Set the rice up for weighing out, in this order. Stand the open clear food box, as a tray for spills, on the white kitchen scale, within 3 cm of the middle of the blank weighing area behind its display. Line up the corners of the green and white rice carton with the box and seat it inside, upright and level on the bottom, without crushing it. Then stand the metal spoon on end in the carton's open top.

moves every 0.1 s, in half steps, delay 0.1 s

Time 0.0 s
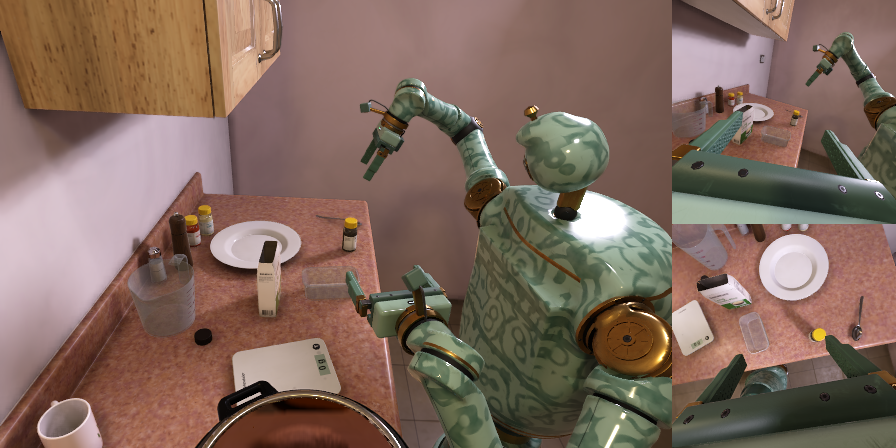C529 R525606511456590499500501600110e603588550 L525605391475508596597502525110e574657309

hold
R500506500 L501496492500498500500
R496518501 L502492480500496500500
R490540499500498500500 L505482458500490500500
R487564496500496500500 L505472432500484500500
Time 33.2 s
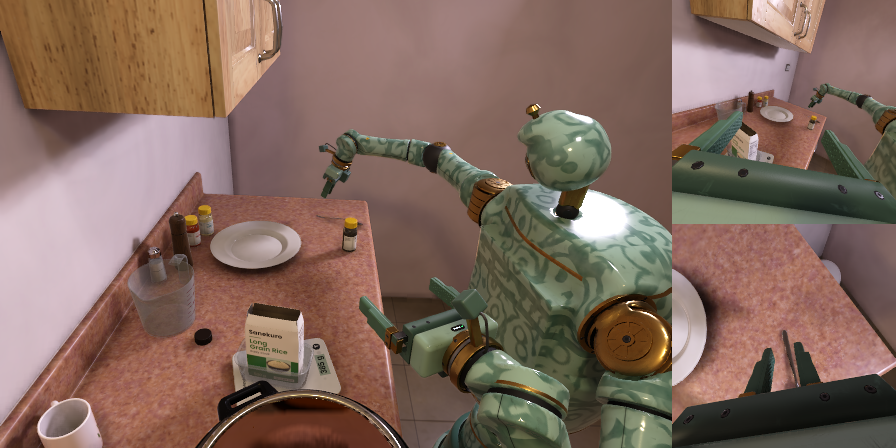C529 R497665587470595513539500592028e579609550 L527595365455508589589503545110e586651296

R470572514493496481500
R481564508495498488500
R490556505
R495546503
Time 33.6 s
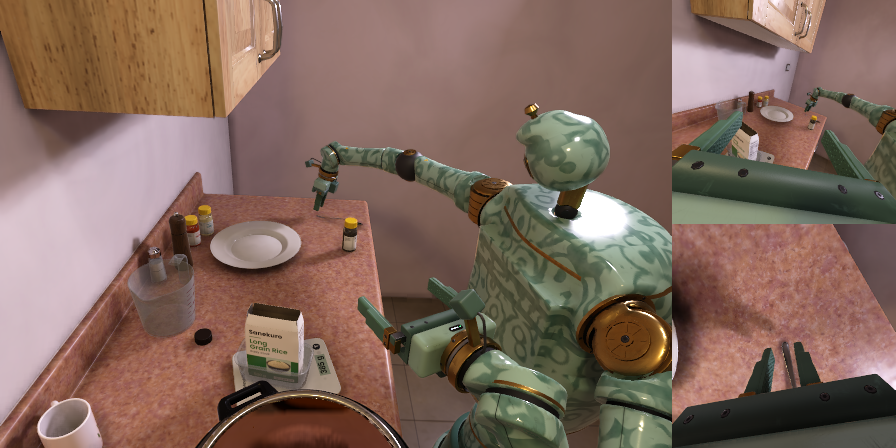C529 R492680589480598508537500593028e561615541 L527596365455508589589502545110e586651296

R499534502
R499524502
R500516500
R500508500
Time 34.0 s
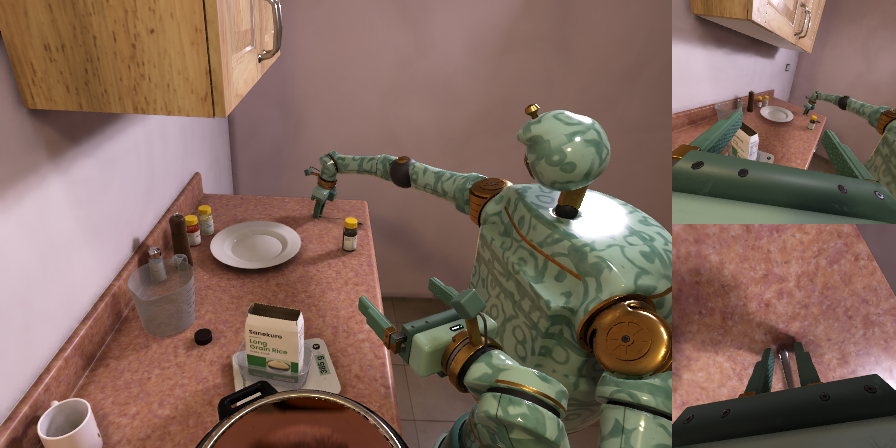C529 R492685589479597509537499593028e559618540 L527595365455508589589502545110e586651296

hold
hold
R501506498500500500472
hold
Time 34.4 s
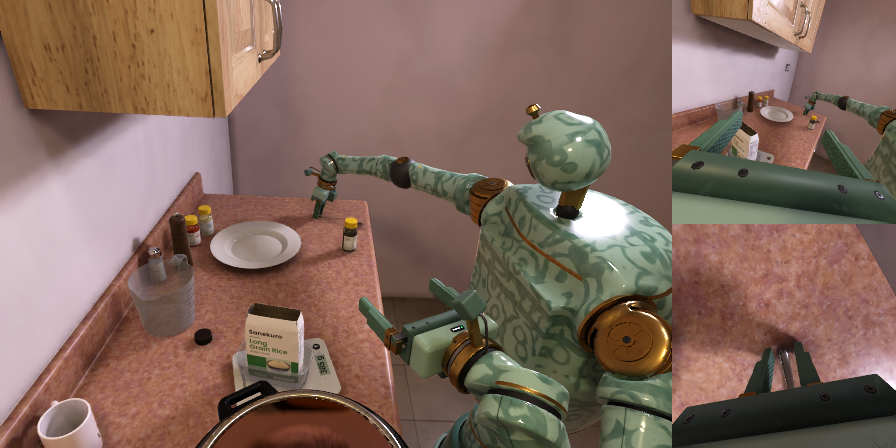C529 R492685589479597509537499593027e559618540 L527596365455508589589502545110e586651296

hold
hold
hold
hold
R500506500498500499511
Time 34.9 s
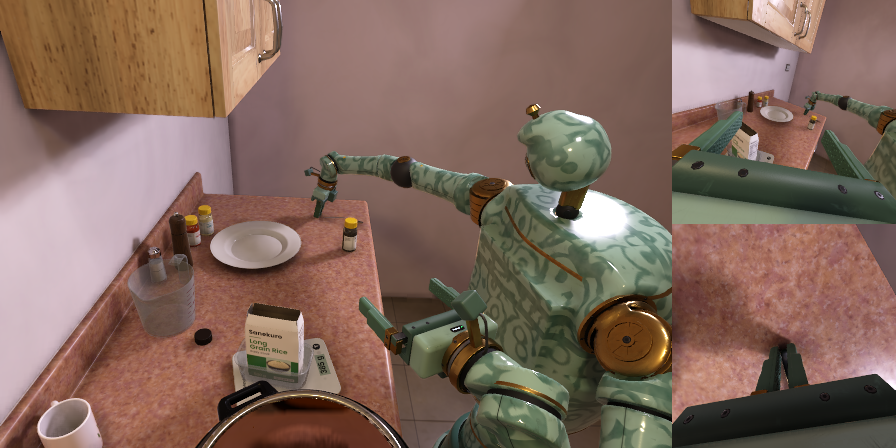C529 R492685589479597509537499593010e560618540 L527596365455508589589502545110e586651296

hold
hold
hold
hold
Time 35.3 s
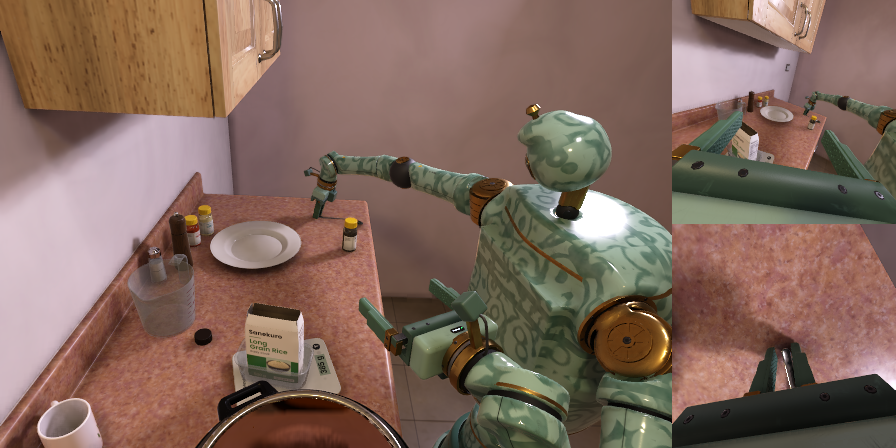C529 R492685589479597509537500593020e559618539 L527596365455508589589502545110e586651296

hold
hold
R498504506
R496502507502500501497
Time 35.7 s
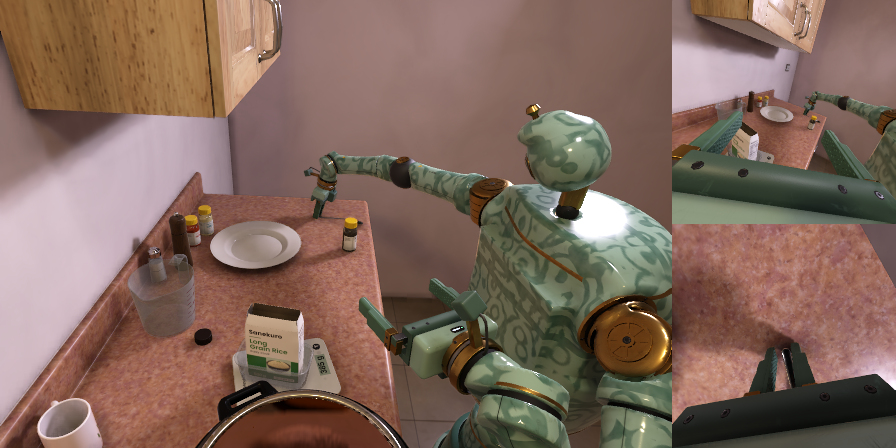C529 R492685589479597508537500593021e558618539 L527596365455508589589502545110e586651296

hold
R497502501500500500497
hold
R498502499500500500497
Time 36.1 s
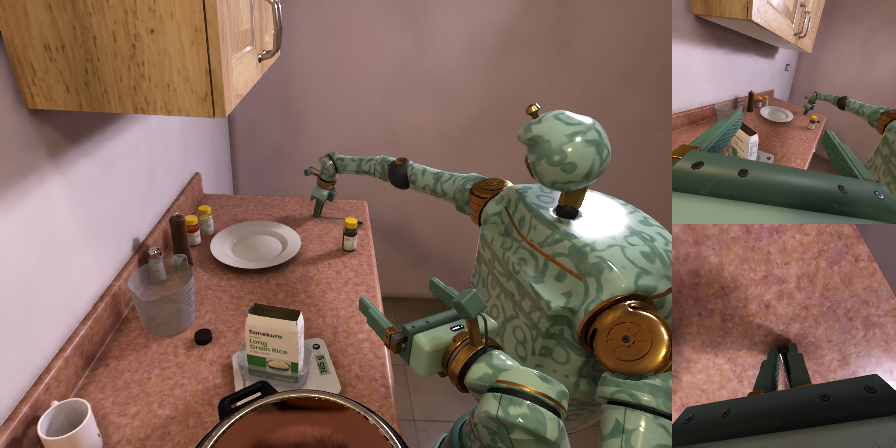C529 R492685590480598509537499593015e557618538 L527595365455508589589502545110e586651296

hold
R500502500500500500497
hold
hold
R498502499
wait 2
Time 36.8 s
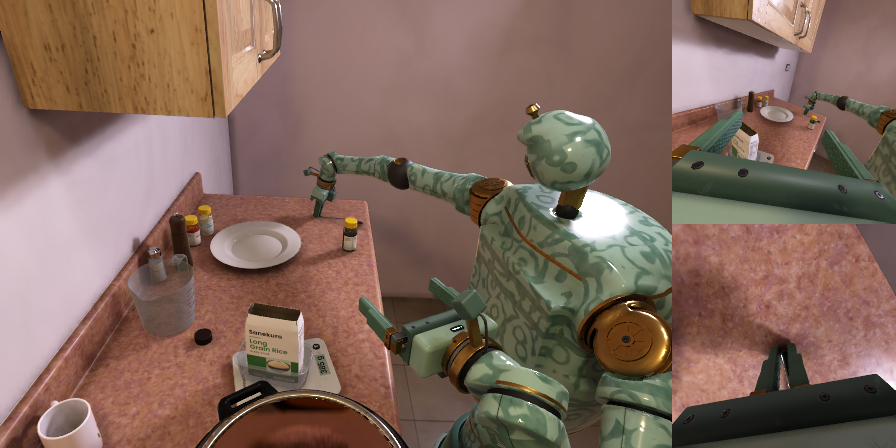C529 R492685590480598509537499593012e557618538 L527595365455508589589502545110e586651296

R500492500499500502500
R502478501501500503500
R507458498503500505500
R510442495502500507500
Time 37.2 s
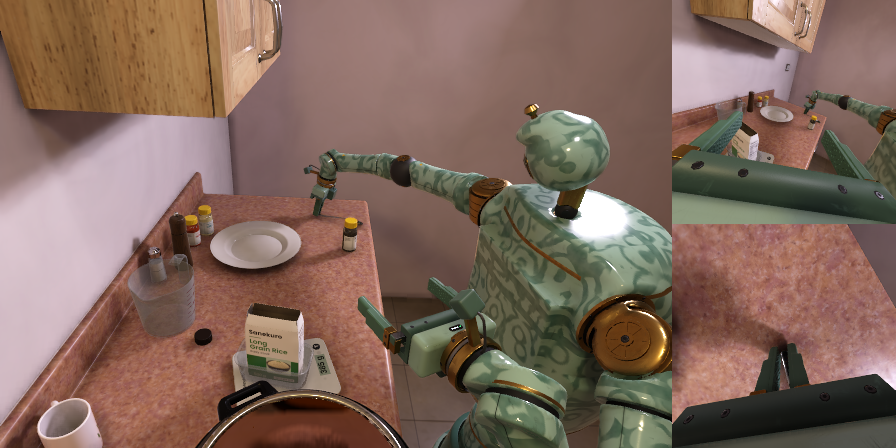C529 R492681589478597510537499593012e562615542 L527596365455508589589502545110e586651296

R514434494503500509500
R517432493505500512500
R524430491505500516500
R531430489507500519500
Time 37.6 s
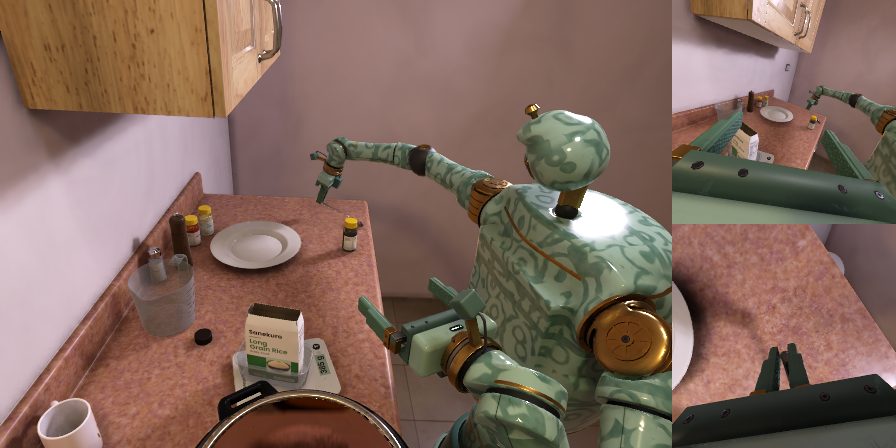C529 R495666588469594514538499593012e578610549 L527596365455508589589502545110e586651296

R538432485507500519500
R541436482507498519500
R546438481507498519500
R546438481505500516500e574506505
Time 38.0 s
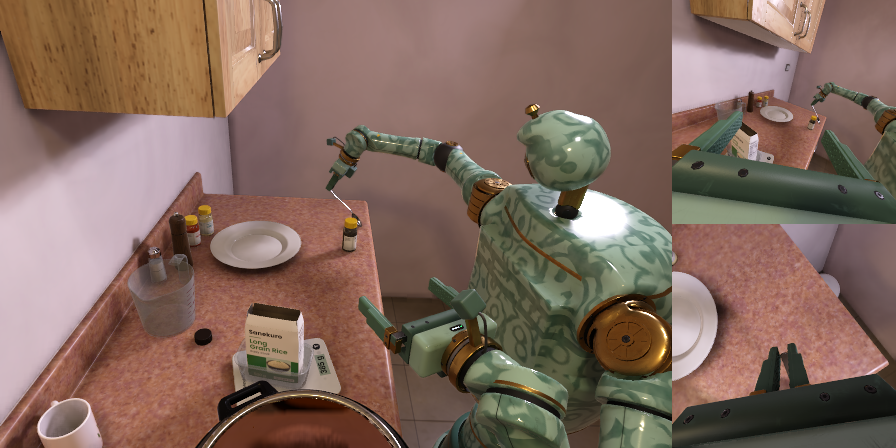C529 R505651585455587519537499593012e599608553 L527596365455508589589502545110e586651296

R539436483503500509500e555508499
R532438485501500504500e534504498
R522454490501500503500
R513470494
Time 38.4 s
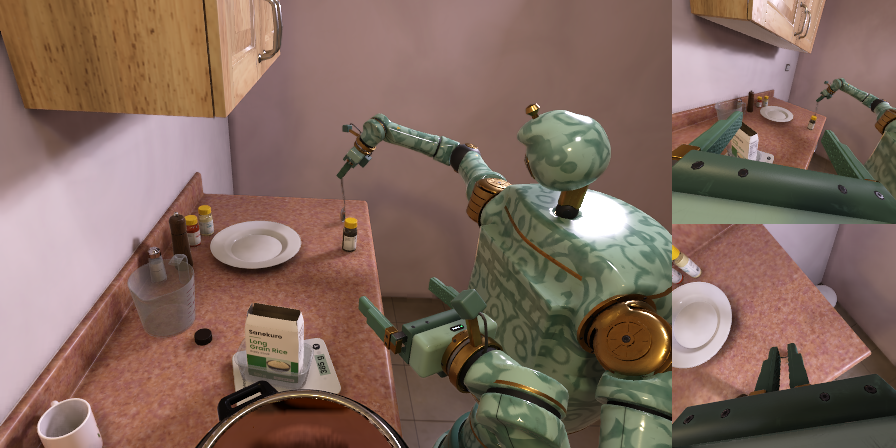C529 R512639582450584521538499593012e608609553 L527595365455508589589502545110e586651296

R505486497
hold
R500498500
hold
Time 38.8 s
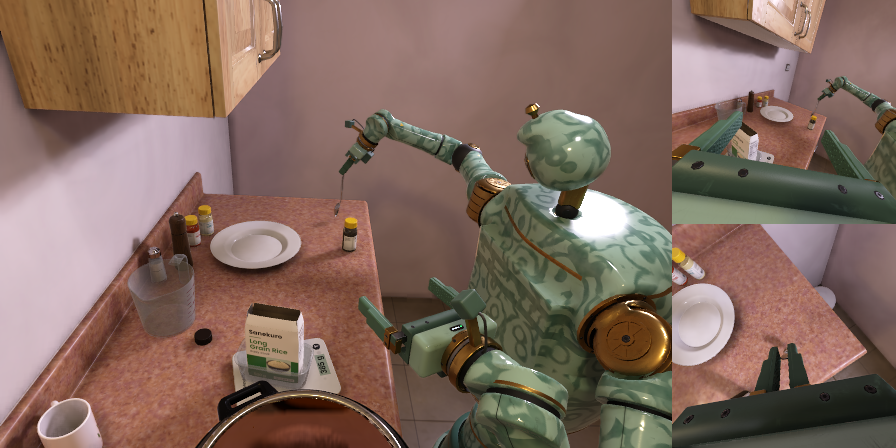C529 R512637581450584521538499593012e608609553 L527596365455508589589502545110e586651296

R501498498500500500496
R494492492
R487482481500498500500
R479464462500496500500
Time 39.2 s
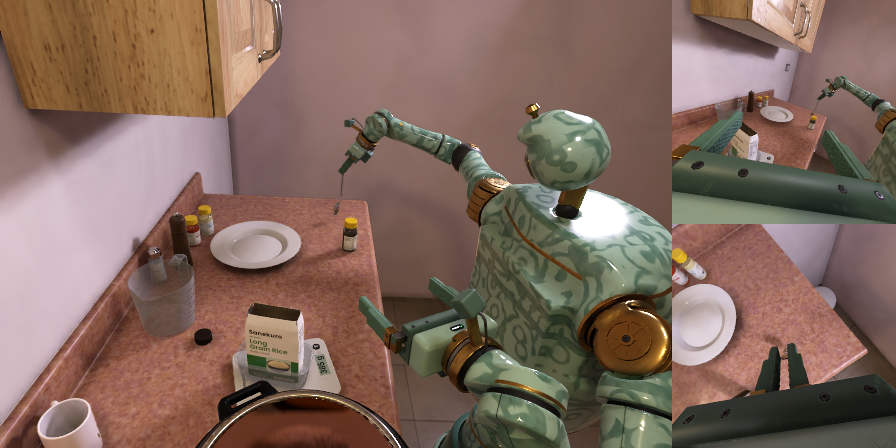C529 R511635579450584521537499593011e607609553 L527595365455508589589502545110e586651296

R472450443500492500500
R469446427500486500500
R467446414500478500500
R469450406500474500500
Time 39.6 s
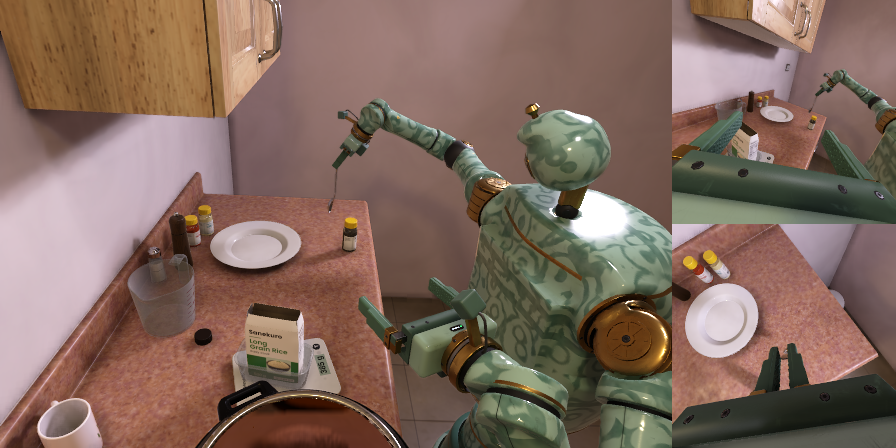C529 R504624564448584516527499596011e600607553 L527596365455508589589502545110e586651296

R472454403500472500500
R477458402503468499500
R478460398503466499500
R480462397500466500500
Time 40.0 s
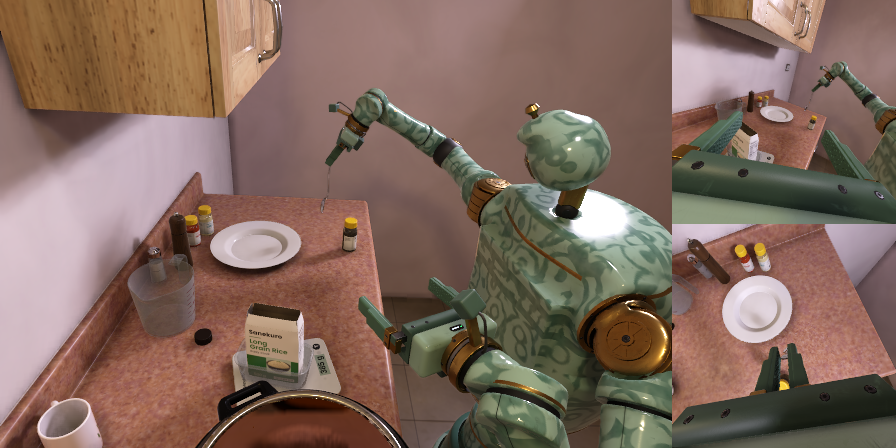C529 R499614542447585505504497600011e589605552 L527596365455508589589502545110e586651296

R483464396500464500500
R484466398501464498500
R484468398501462498500
R486472399502462501500e446484479
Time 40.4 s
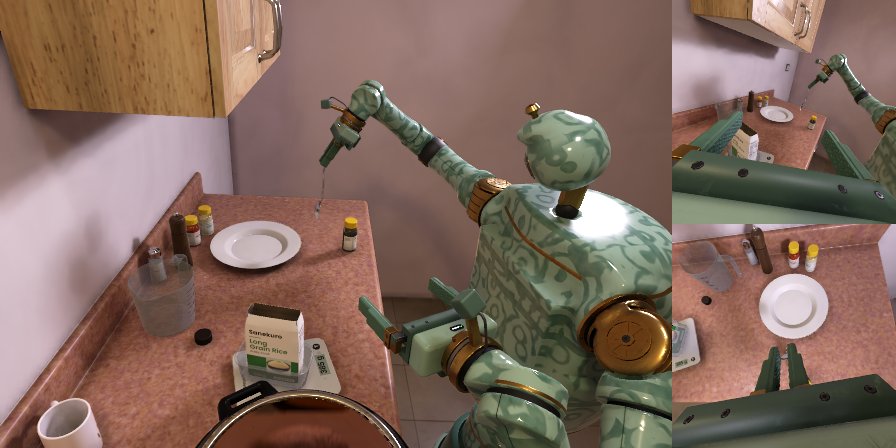C529 R495607519449585490476497597011e576603549 L527596365455508589589502545110e586651296

R488474400502464501500e448480477
R490474400500464500500e446480472
R490476400501462498500
R489476402501462498500
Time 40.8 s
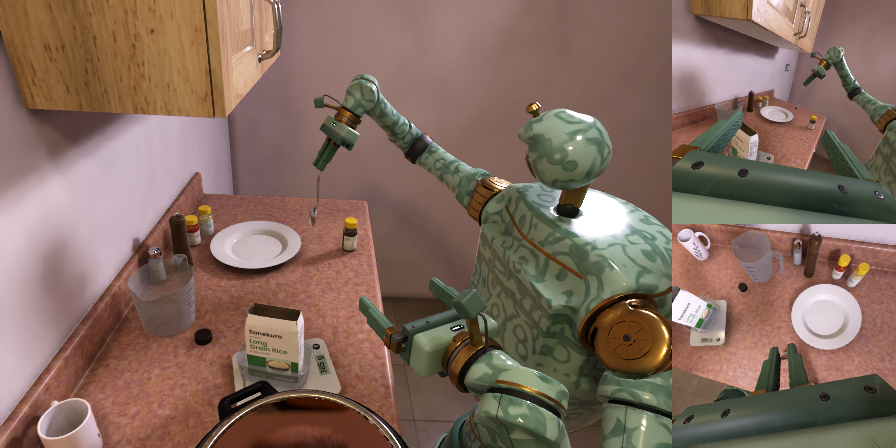C529 R492601497454586478450496587011e564599543 L527596365455508589589502545110e586651296

R492478401500462500500
R492478399500464500500
R493478397502464501500
R493480397502464501500
